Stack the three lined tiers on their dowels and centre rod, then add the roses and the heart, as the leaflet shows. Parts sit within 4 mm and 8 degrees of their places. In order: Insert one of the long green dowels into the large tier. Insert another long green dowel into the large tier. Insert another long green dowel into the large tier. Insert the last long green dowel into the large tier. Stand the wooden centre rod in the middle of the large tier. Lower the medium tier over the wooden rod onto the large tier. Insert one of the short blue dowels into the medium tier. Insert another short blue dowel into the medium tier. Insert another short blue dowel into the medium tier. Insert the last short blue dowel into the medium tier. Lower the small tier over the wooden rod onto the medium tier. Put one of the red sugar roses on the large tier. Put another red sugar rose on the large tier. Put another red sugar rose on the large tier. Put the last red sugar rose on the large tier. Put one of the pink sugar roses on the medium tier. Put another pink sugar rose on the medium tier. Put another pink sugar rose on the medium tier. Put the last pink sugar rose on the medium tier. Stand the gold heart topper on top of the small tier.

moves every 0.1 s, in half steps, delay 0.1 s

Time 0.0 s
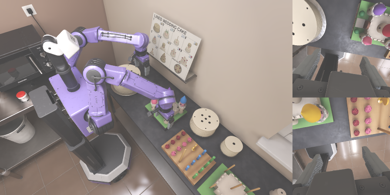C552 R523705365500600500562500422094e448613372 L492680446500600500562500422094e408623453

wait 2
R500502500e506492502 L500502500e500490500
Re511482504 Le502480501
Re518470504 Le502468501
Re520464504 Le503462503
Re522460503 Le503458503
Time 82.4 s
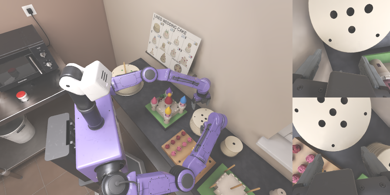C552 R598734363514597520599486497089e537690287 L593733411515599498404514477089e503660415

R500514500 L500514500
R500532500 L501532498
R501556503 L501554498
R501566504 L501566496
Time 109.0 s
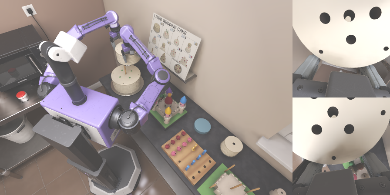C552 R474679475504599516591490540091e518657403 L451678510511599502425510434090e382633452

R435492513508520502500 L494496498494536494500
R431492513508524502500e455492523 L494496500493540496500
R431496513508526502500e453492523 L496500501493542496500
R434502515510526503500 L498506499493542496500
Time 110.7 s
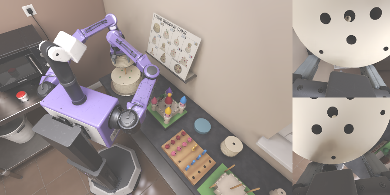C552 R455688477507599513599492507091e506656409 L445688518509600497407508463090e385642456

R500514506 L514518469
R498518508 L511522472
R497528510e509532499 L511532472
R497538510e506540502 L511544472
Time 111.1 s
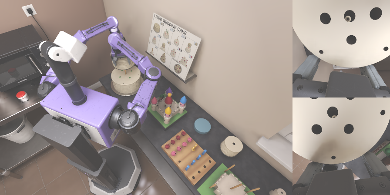C552 R455693476507599513599492507091e507658409 L446693517508600497407507463090e384643457

R499550508e508548501 L512554470492510498500
R499554510e509548499 L512560470
R499556510e509546497 L512564470e496514505
R499556510e508546496 L512564470e496534513
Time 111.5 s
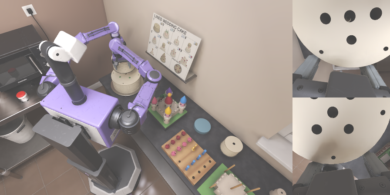C552 R455703476507599513599492507091e509665409 L446702517508600498407506463090e383646458

R497556510e506544496 L512564470e496536511
R497554510e506542494 L512560470
R496540511e504532495 L511548472
R497524510e504524495 L512532470
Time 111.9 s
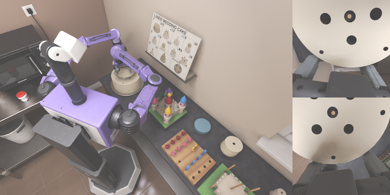C552 R455715476507599513599492507091e509673409 L446715517508600498407506463090e382651460

R499506510 L512514470491510495500
hold
hold
hold
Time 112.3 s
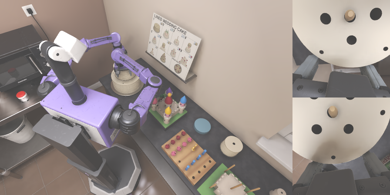C552 R455721476507599513599492507091e509676409 L446721517508600497407506463090e382653460

R498488512511496504500 L514494471492510498500
R498494512513496504500 L515498471494512500500
R498496512 L515502471
R500496513 L516502469
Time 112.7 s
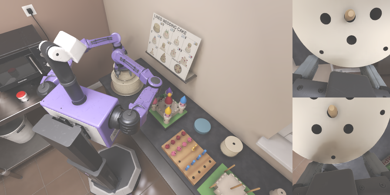C552 R455722476505599514600494507091e510676408 L446721517507600497407505463090e382654460

R498496512510494501500 L512504470490510497500
R496498511 L510506470
R497498510508496502500 L509506471492510499500
R498498508 L509504478494508500500
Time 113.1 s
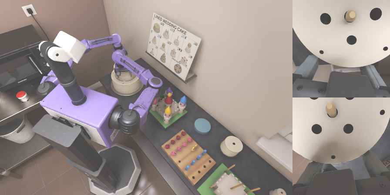C552 R455723476505599514600494507091e510677408 L446722517507600498407505463090e383655460

R501498504504498501500 L506502487496506499500
R503500499502498501503 L503500497498504499504
R502500494500500500500 L501500503498502499500
R504500489 L497498510500502500500
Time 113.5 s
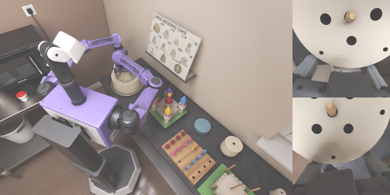C552 R455723476505599514600494506094e510677408 L446723517507600498407506464094e383655460

R503500484e510506495 L496498513
R503500484e510506495 L495498515
Re505506497 L494498511500500500500
R500498494
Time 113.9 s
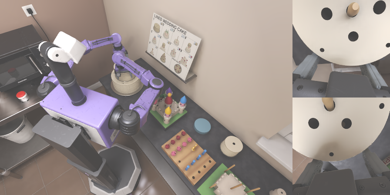C552 R456723474505599514600494506094e512678407 L446723519507600498407506464094e385656460

hold
L500498500
hold
R501498498 L500496500
R509490486499496502500 L493484508
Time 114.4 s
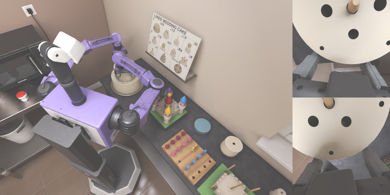C552 R456723473505599514600494506094e513678407 L445722520507600498407506464094e385656460

R522478469499494502500 L487466515500500500480
R544456441499486502500e565484462 L478436510
R564438413499482502500e585476443 L475410492500500500468
R579422393499476502500e600470423 L479392455
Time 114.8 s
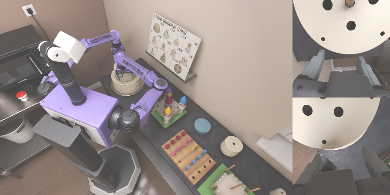C552 R460719467504599515599495511094e518676404 L443716522507600498407506464059e385655460

R584416382497474503500e603466407 L486390418497500501481
R587414379497472503500e599462395 L498406382
R589414379497472503500e586462389 L509428362
R589414379497472503500e576460380 L526462353
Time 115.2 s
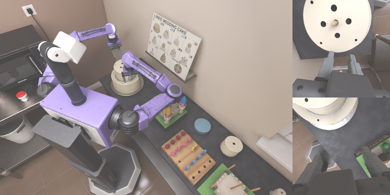C552 R475705448499599515596497526094e535671389 L441698508507600498407505464034e373641458

R589414381497472503500e566464372 L541484352495500503500
R586418383495474503500e554466370 L557490361
R580422389495476503500 L569482377495500503500
R564436411496480501500 L565476408
